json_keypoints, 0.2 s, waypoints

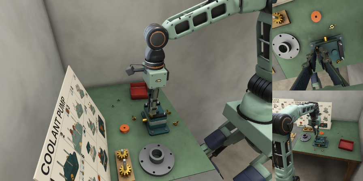R 517 -44 116, 0 0 -100, -1 -100 0, 12. Base. Camera 687 426 522, -19 -82 -54, -97 23 -2
{"arm": {"points": [516.9, -44.0, 236.5, 517.5, -28.1, 116.5, 517.2, -60.1, 116.5]}, "base": [0.0, 0.0, 0.000]}

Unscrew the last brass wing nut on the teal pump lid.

{"arm": {"points": [520.4, -57.7, 244.5, 521.0, -47.8, 124.5, 520.8, -67.8, 124.5]}, "base": [-0.1, 0.0, 0.000]}
